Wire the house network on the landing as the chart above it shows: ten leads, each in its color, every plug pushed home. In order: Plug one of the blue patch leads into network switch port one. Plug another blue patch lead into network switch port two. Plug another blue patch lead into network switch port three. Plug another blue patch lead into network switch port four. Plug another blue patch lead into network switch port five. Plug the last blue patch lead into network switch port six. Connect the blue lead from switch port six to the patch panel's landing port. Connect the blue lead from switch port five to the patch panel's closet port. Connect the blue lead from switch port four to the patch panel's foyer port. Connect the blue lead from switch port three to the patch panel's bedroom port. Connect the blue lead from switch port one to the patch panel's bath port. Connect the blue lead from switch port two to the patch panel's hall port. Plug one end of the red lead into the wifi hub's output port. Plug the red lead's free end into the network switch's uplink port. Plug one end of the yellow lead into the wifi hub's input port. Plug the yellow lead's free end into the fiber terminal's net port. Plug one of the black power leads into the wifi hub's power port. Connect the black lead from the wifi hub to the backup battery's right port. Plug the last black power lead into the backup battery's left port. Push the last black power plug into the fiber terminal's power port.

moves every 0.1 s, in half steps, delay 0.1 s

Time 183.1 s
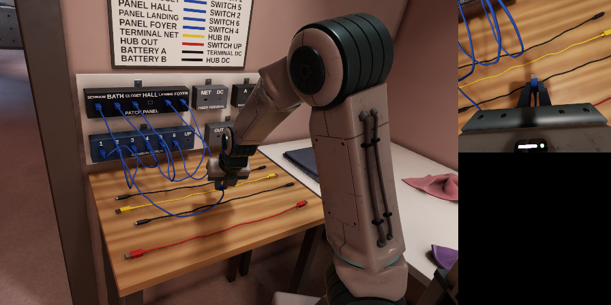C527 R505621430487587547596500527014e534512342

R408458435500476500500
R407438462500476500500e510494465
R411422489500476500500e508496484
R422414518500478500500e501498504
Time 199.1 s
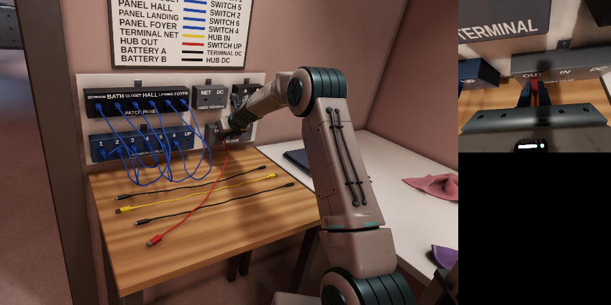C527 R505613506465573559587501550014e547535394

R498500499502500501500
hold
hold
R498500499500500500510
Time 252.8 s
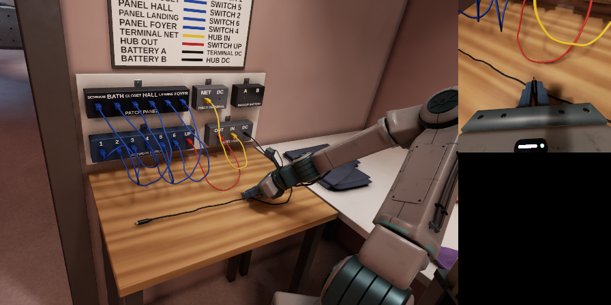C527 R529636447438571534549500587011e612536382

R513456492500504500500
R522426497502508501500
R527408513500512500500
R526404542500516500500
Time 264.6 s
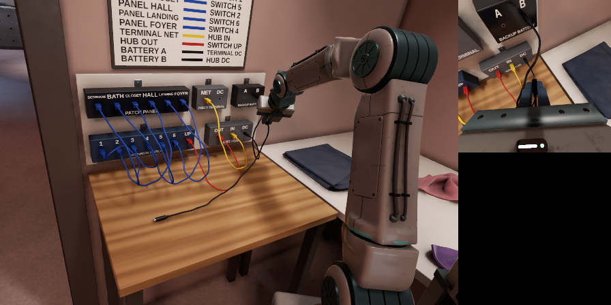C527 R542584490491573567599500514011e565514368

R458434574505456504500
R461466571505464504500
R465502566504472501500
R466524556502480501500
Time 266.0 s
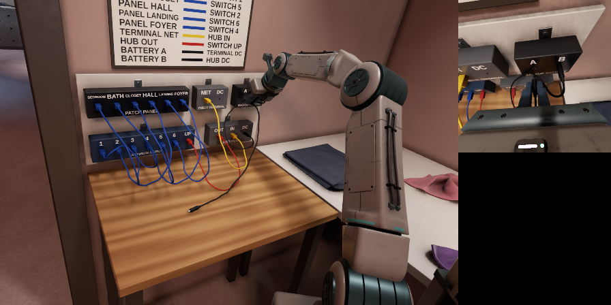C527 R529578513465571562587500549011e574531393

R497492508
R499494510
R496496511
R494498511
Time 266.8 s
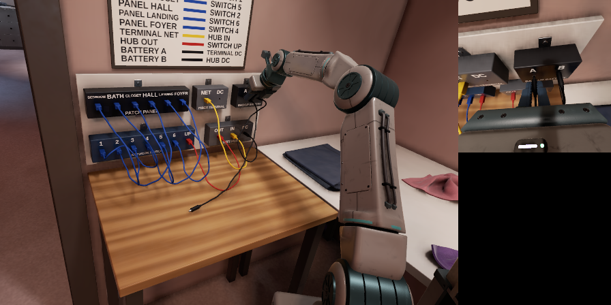C527 R527576516465570562587500549011e573533396

R493502515
R490502516
R490502518
R489502521
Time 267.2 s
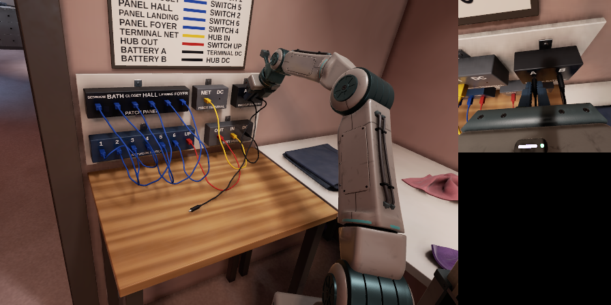C527 R527576517465571561587500549011e571535397

R488502523
R489502521
R487502527
R498504506502500501500
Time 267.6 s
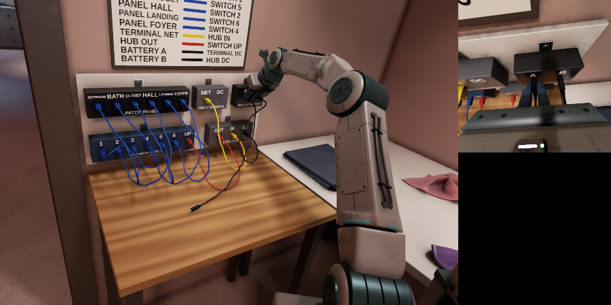C527 R526576518465572560587500549011e570537399

R499502502504500501500
hold
hold
hold
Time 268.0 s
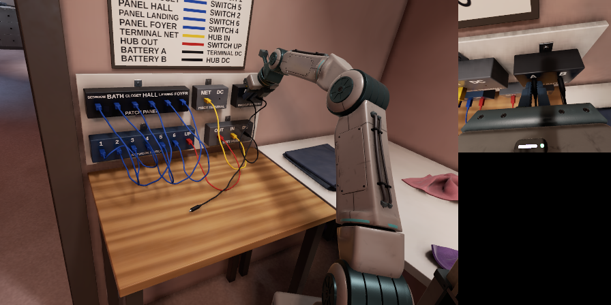C527 R526576519465571562587500549011e570536399

hold
R501500498501500503500
hold
R501500496502500501500
hold
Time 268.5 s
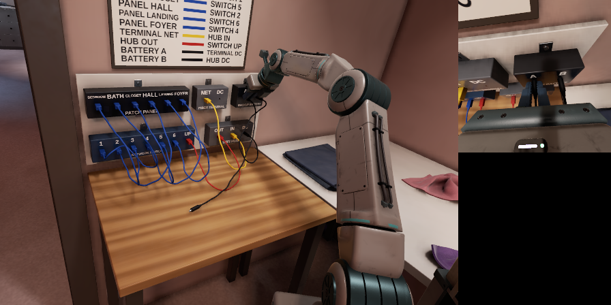C527 R526576519464570562587501549011e571536398

hold
R501500498
R497500501
R496500505
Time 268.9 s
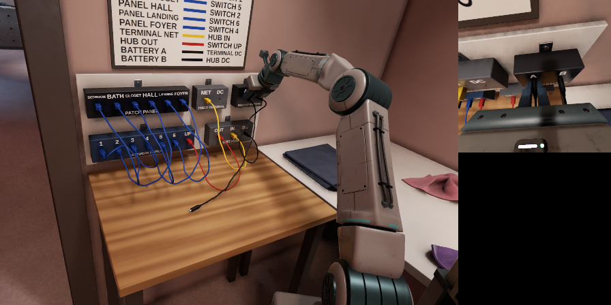C527 R526576519464569563587500549011e571535398

R494500511
R491500514
R490500518
R488500523
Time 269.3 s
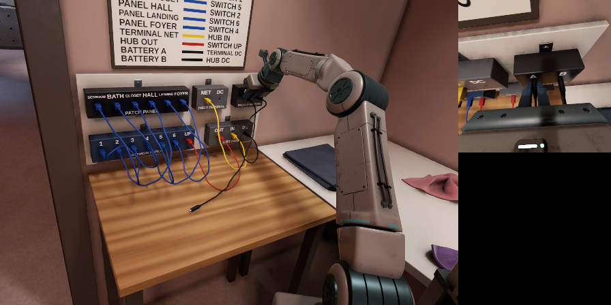C527 R526576519465571561587500549011e570537399

R485502527
R499504504502500501500
hold
R500502500502500501500
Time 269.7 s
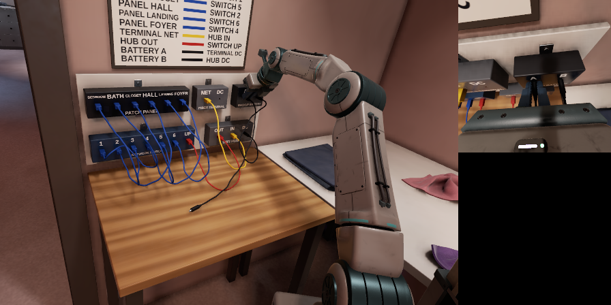C527 R525576519465571561587500550011e570537400

R500502500
hold
hold
R498502499500500500513
R498502499502500501500
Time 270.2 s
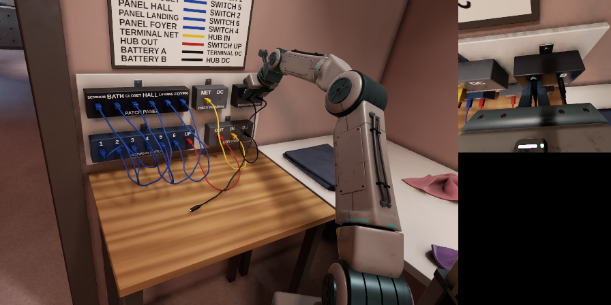C527 R525576519465570562587500550011e570537399

hold
hold
R504494499
R511482487
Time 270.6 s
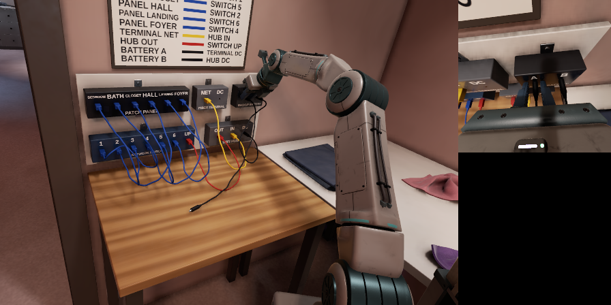C527 R525576519464570562587500550024e570536399

R517470470
R521466444498496499500
R521476425496488499500
R516500404497478497500
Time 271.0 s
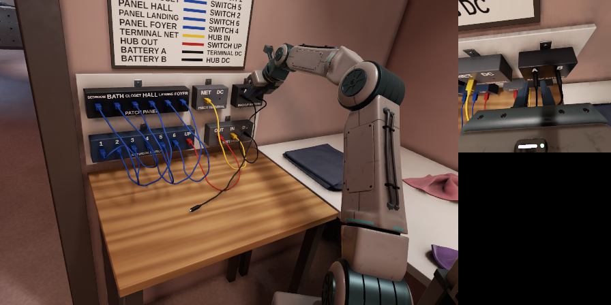C527 R529570511464570561586500551024e573531393

R509524391495472496503
R506538384495470496500
R506540384495468496500
R506540382493466496500e546476438
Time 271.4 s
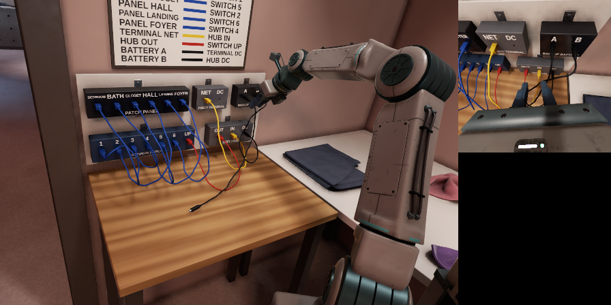C527 R531576489455573551574499567027e583521378

R504542383493466496500e543482443
R499546384495466496500
R490550385497462497500
R480554390496458499500
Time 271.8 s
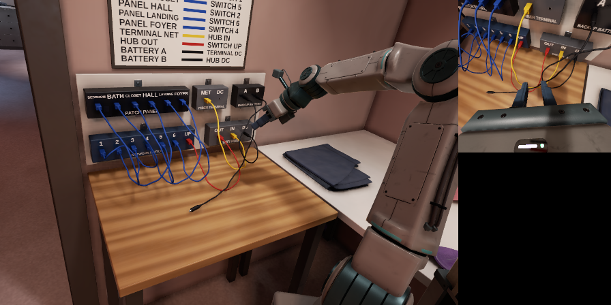C527 R531585464447576537556499583027e591516365

R469560397498456499500
R457564403499454502500
R448568411499454502503
R440572421499452504500
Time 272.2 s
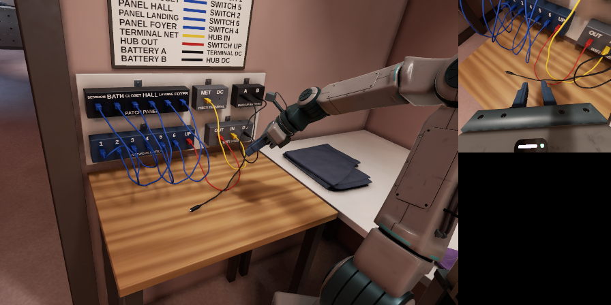C527 R524598443438576518528499596027e599517361

R431574428501452504500
R429574436500452506500
R429572442498454506500
R436568459498460506500
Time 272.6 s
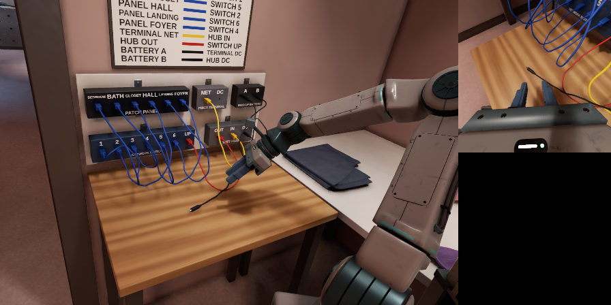C527 R510613428433574496493500600030e604526375

R441560476499466504500
R446554492499470504500
R446550503499474504500
R453546509499478504500
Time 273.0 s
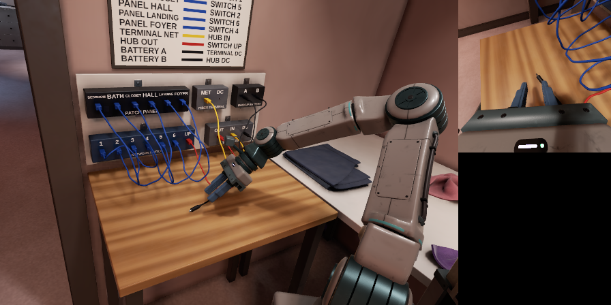C527 R498626424434572478469500595030e600539393

R460538512499482502500
R473524512501488503500
R485512508
hold
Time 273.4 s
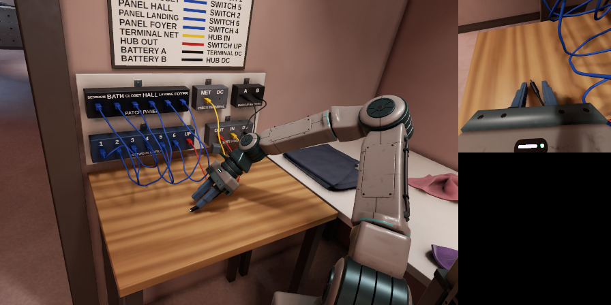C527 R490633426435570470458500591030e594549404

R500500500500500500500
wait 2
R500500500
hold
R498504499
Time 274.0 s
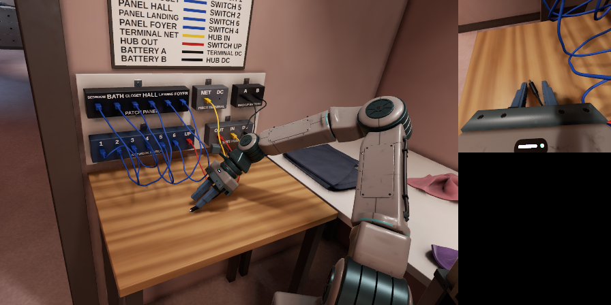C527 R490633427435570470458500591030e593550404

R494510498501498498500
R492514497
R494514498
R498512499
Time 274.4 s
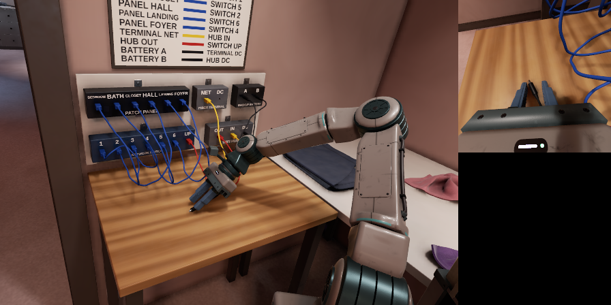C527 R489635426436571469457500590030e592550405

R500510500
R501508498
R501506498500500500470
hold
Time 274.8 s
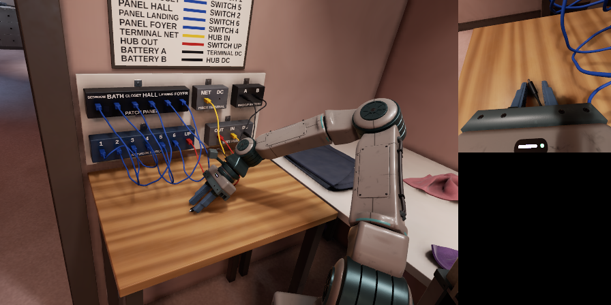C527 R489637426436571470457500590028e592552406

hold
hold
hold
R506492494500502500500
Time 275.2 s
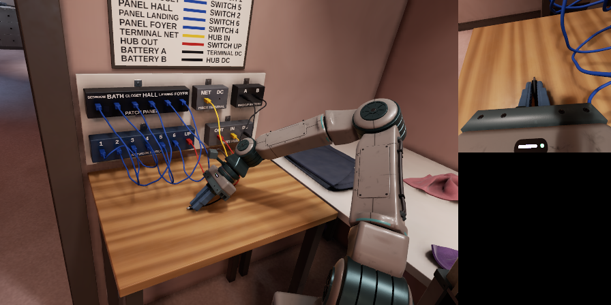C527 R489637426436571470457500590011e592552406

R517478482500506500500
R532450475500514500500
R548426472500524500500
R552414490501534498500
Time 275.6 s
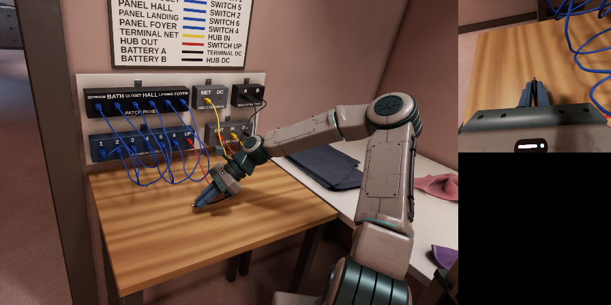C527 R494630423434571475464500593011e596546401

R551410519499546496500
R543412548499554496500
R538416563499558496500
R533418577499558496500
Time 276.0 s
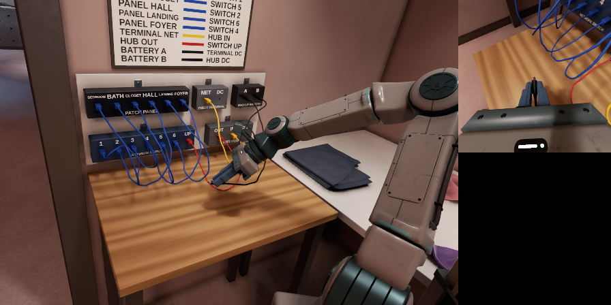C527 R504612428431573499498500600011e602529380

R527420587499556496500
R524422592499554497500
R517424599500552500500
R512428601502548501500
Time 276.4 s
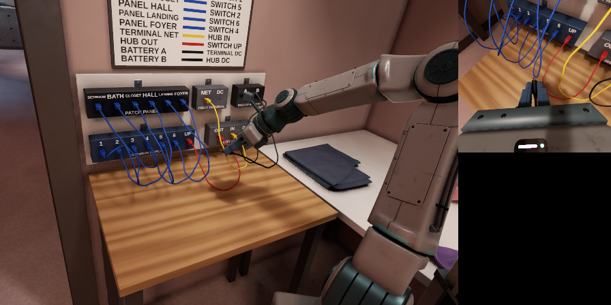C527 R510595446438574525538501593011e592517366

R507430604504544501500
R504434607503542503500
R501436608503540503500
R500444606503538503500
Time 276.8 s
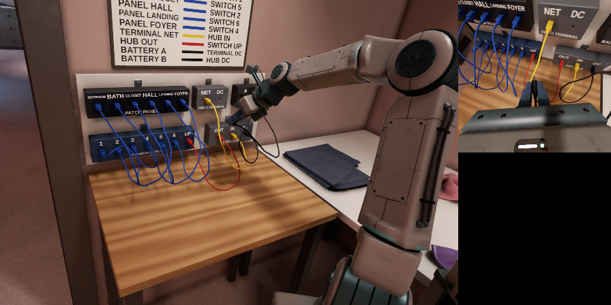C527 R511580468448573544565501576011e580514365

R498452601504536501500
R490474592504530501500
R481500580504524501500
R479522569502520501500
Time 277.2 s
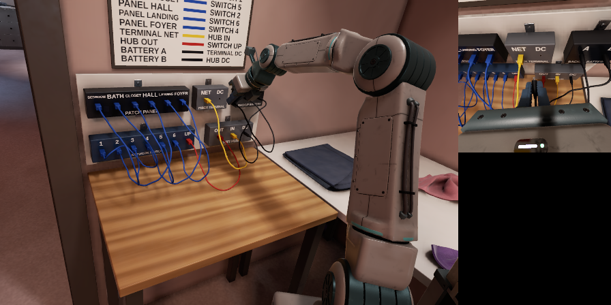C527 R509571488458571557581501559011e570517374

R478532554501516498500
R481532538501510498500
R487522521
R495510509
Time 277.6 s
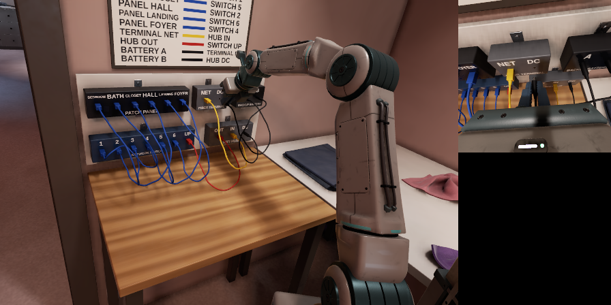C527 R505577498464571561586500550011e562523383

hold
R500502500
R500502500
R500500500500502500500
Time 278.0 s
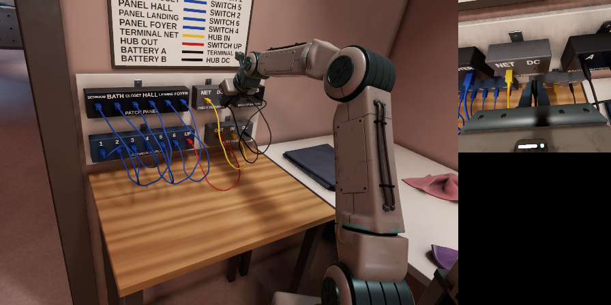C527 R505578499464571561586500550011e561523384

R500500500
hold
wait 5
R502498501
R501496503
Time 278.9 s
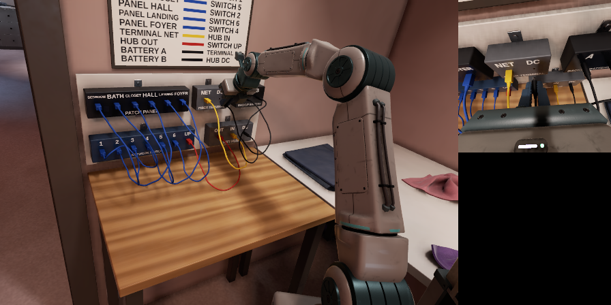C527 R505578499465571561587500549011e561523384

R498494506498500499500
R497492508
R497492508499500497500
R497494508
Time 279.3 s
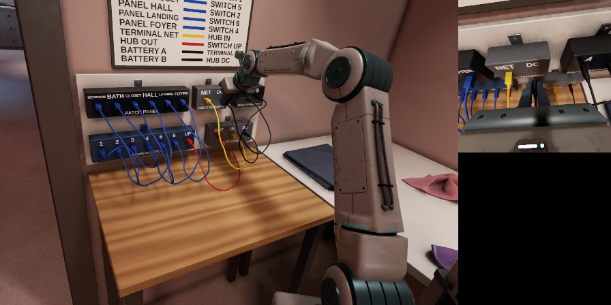C527 R505576500465571561587500549011e561524385

R495498509498500499500
R494500511
R494500511
R492500510
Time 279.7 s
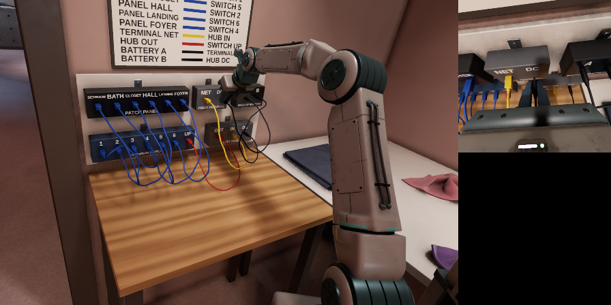C527 R504576502466572560587500549011e559526387

R494502511
R494500511e504510514
R494500513e502510513
R493498515
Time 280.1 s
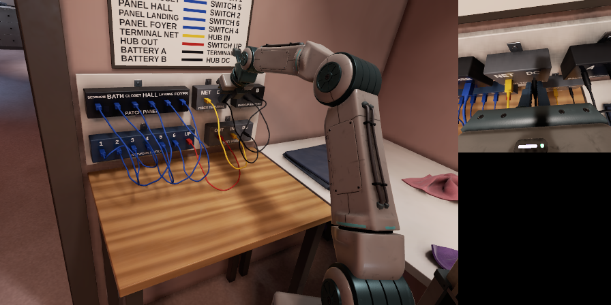C527 R503576504466573560587500549011e559528389

R492500516
R489500520
R488500523
R489500521
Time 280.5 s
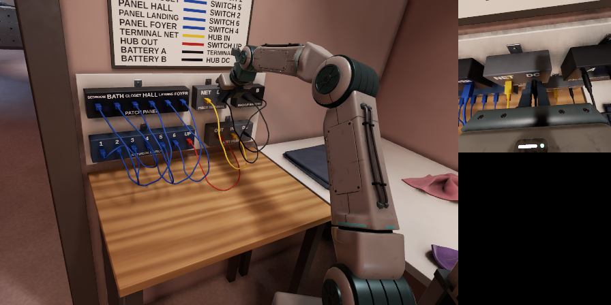C527 R502576505466573559587500550011e558529391

R499500502502500501500
hold
hold
R499500504502500501500
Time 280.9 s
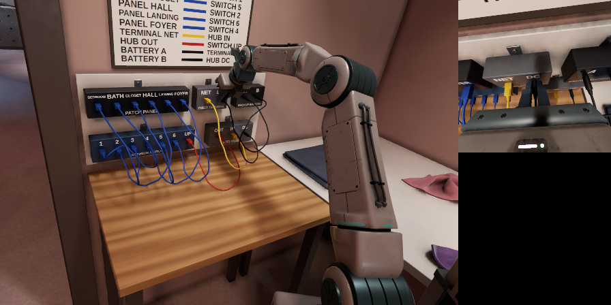C527 R502576505466573559587500550011e558529391

hold
hold
R501498503504500501500
R502498501
hold
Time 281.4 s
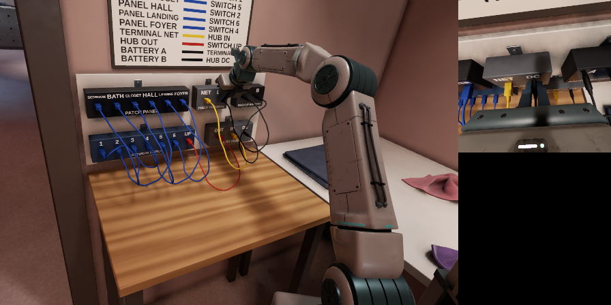C527 R502576505466573559587500550011e558529391

hold
R502498501500500500513
hold
hold
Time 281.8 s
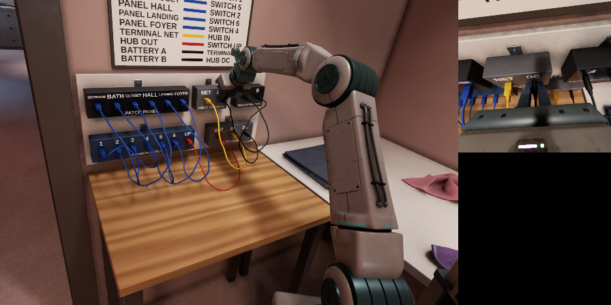C527 R502576505466572560587500550023e559529391

hold
R501498496
R507486485502500501500
R517470474
R537452460503504503500
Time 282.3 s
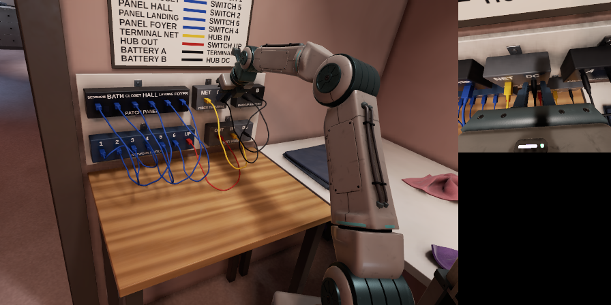C527 R503575504466572560587500550024e559527389

R556444452503506503500
R582444452502508501500
R598454459500510500500
R607462464498514499500
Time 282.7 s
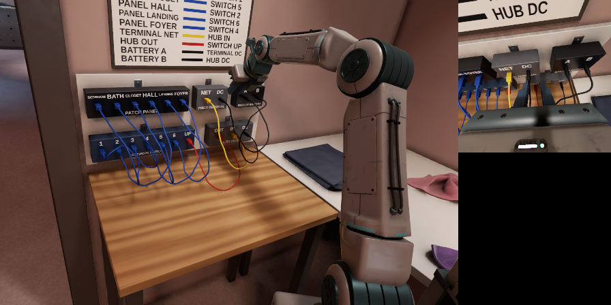C527 R514564495467570563589500546024e566518377

R610468463498514499503
R612478462498516499500
R614492462498520499506
R614506462496522499500
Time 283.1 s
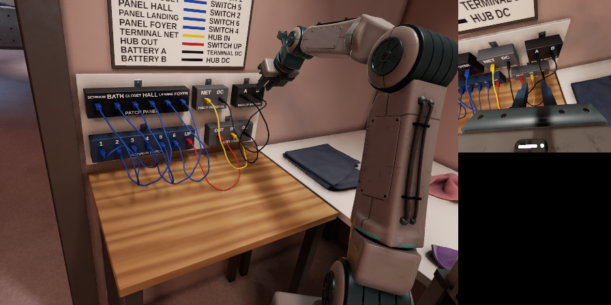C527 R538557487474571566593500537027e571512363

R612516462496524499505
R611524464494526498500
R603528465494524498500
R584526471496520499500
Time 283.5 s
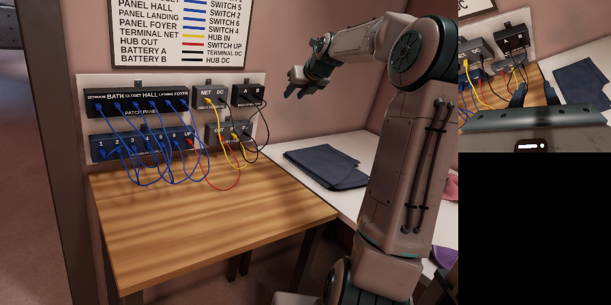C527 R561560480486572568598500520037e572509353

R562520479496516499503
R539512486498510499500
R520508492498506499500
hold
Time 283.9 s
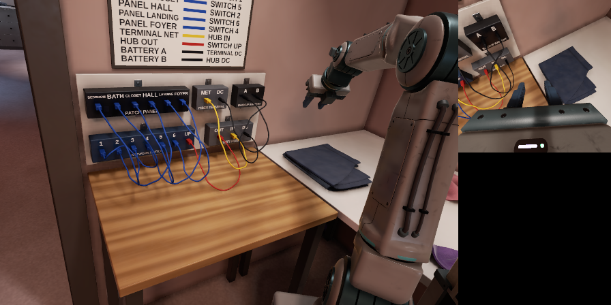C527 R575564475494574567600500509040e572508349

R500500500
hold
hold
hold
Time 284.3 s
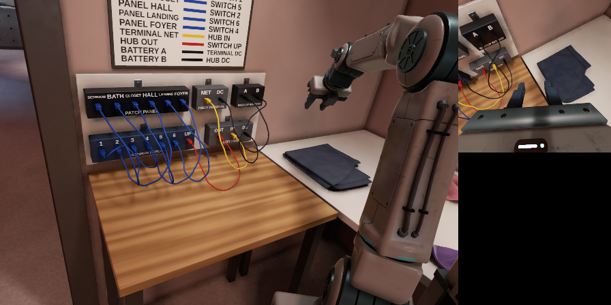C527 R576565474495574567600500508040e572508349

hold
hold
hold
hold
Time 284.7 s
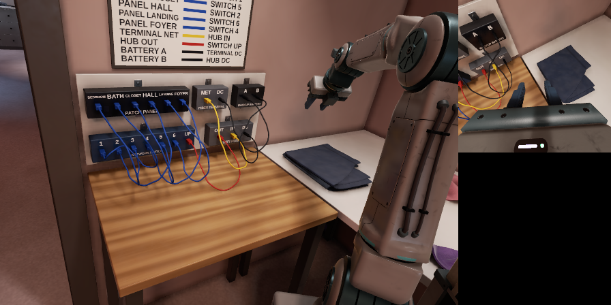C527 R576565474495574567600500508040e572508349

hold
hold
hold
hold
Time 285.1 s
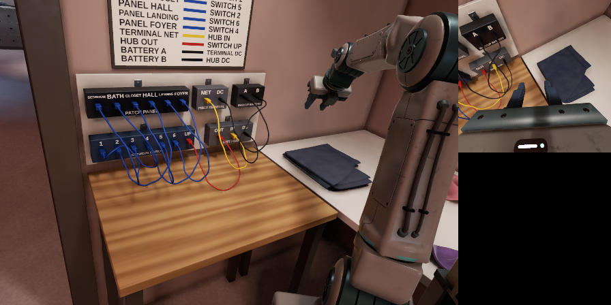C527 R576565474495574567600500508040e572508349

done
